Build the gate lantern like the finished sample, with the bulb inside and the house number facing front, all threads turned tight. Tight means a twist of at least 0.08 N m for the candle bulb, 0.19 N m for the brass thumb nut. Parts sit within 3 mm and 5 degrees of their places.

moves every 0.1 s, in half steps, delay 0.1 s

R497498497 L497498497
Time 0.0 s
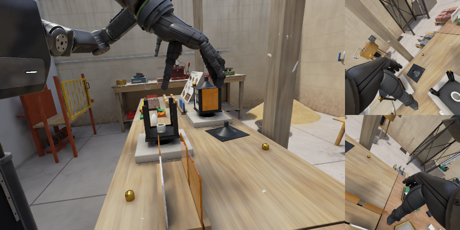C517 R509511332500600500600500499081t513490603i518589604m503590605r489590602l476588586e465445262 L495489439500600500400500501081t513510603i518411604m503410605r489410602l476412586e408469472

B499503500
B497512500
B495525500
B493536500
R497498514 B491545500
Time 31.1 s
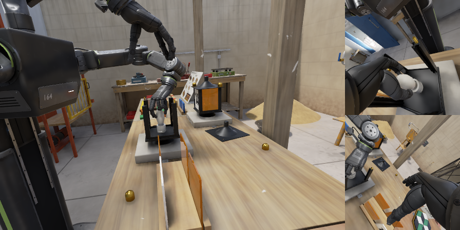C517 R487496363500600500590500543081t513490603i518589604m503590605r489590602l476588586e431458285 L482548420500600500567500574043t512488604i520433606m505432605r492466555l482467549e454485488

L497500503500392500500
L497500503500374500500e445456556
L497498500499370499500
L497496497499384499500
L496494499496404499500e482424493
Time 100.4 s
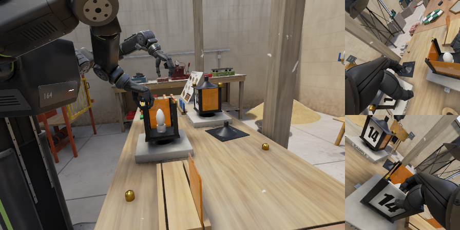C517 R468540418515599502598485512018t513524604i520554605m506555605r492534554l482533550e460462351 L488511463500600500410500544048t513491605i520431605m505431605r492466555l482467550e409478520

R510404470e441388465
R524428438e437396441
R537462409e456436414
R546492389e479478395
R550510382500498500500e494512384
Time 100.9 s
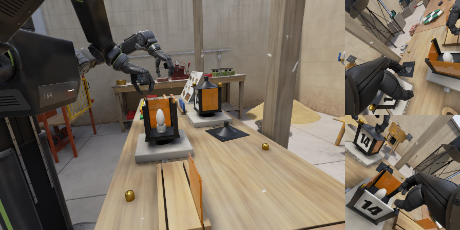C517 R472522409515599502598485512019t513524604i520555605m506555605r492534555l482533550e449443341 L487511463500600500410500544048t513491605i520431605m505431605r492466555l482467550e409478520

R552520381e497530378
R549522383
R549522383
R549520383e475550382
R550520382e470572374
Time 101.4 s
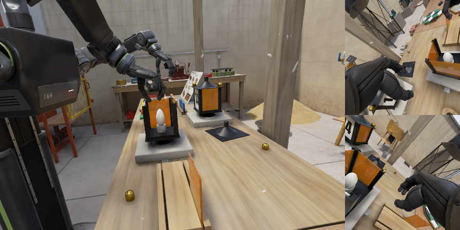C517 R484526383515599503598485513019t513524604i520555605m506555605r492534555l482533550e447448313 L488511463500600500410500544048t513491605i520431605m505431605r492466555l482467550e409478520

R550520382500500500500e463594372
R550522382e454598383
R550522382e445582403
R550522382e442572420
R549522383e445562437
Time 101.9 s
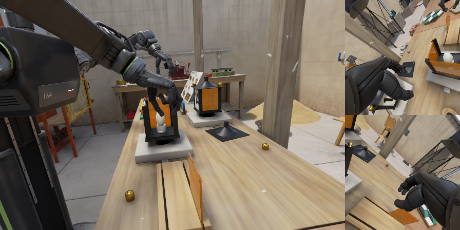C517 R496531357514599503598485513019t513524604i520555605m506555605r492534555l482533550e438466286 L488511463500600500410500544048t513491605i520431605m505431605r492466555l482467550e409478520

R547524385e450560448
R541538402497500500500e464546465
R531552426
R519560457
R509556480500500500500
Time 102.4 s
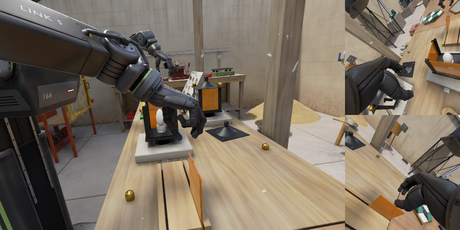C517 R506539334514599502598486514019t513524604i520555605m506555605r492534555l482533550e428478276 L488511463500600500410500544048t513491605i520431605m505431605r492466555l482467550e409478520

R500542494
hold
R497506500
hold
hold
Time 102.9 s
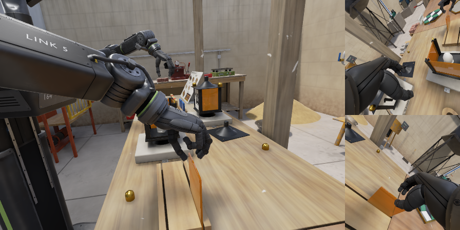C517 R508547331514599502598486514019t513524604i520555605m506555605r492534555l482533550e428482275 L488511463500600500410500544048t513491605i520431605m505431605r492466555l482467550e409478520

hold
hold
R500518500
R501538501500502500500
R503550500
R503548500500504500500
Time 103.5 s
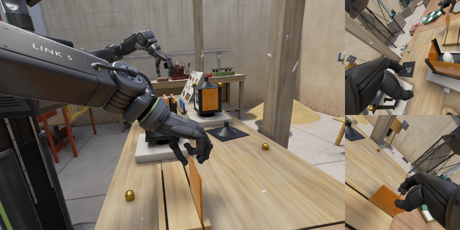C517 R508550331514599502598486513019t513524604i520555605m506555605r492534555l482533550e429483276 L488511463500600500410500544048t513491605i520431605m505431605r492466555l482467550e409478520

R501532499
hold
hold
Rt500502500i500499500m500498500
Rt500504500i500496500m500496500
Rm500496500
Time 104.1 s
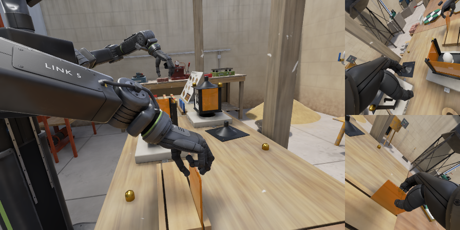C517 R508557331514599502598486512019t513524604i520555605m506555605r492534555l482533550e431486277 L488511463500600500410500544048t513491605i520431605m505431605r492466555l482467550e409478520

Rt500504500i500496500m500495500
Rt500503500i500496500m500495500
Rt500503500i500496500m500495500
Rt499503500i500496500m500495500
Rt499504500i500496500m500495500
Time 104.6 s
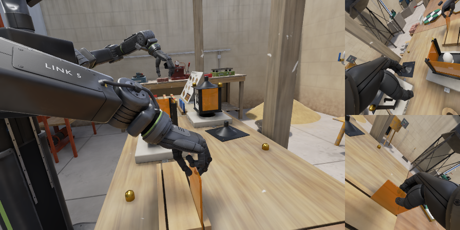C517 R508557331514599502598486512007t513529604i520549605m506548605r492534555l482533550e431486277 L488511463500600500410500544048t513491605i520431605m505431605r492466555l482467550e409478520

Ri500496500m500495500
Rt500499500i500495500m499500500
Rt501508498i499497499m499496498
Rt503524489i498491495m498489493r500500498l500501498
Rt506537478i496485491m498482489l501500498
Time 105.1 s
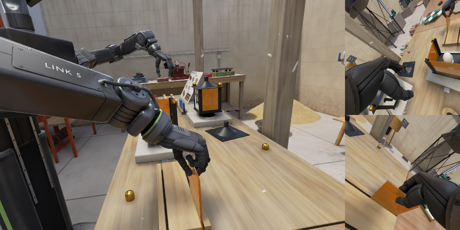C517 R508557331514599502598486512002t513530605i520544606m505545606r492534555l482533550e431486277 L488511463500600500410500544048t513491605i520431605m505431605r492466555l482467550e409478520

Rt506538474i496482489m499480486r500500497
Rt507537475l501500498
Rt506536476r500500498
Rr500500498l500500498
Rr500500498l500500498
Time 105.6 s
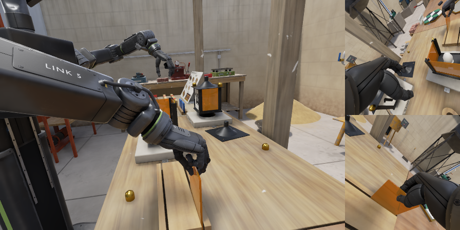C517 R508557331514599502598486512000t513534603i519544604m506544605r492534552l483533547e431486277 L488511463500600500410500544048t513491605i520431605m505431605r492466555l482467550e409478520

hold
Rr500500498l500500498
hold
hold
Rr500501498l500501499
R499498501
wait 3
R497478500
R497454500t505535476r499501499l500501499e496474499
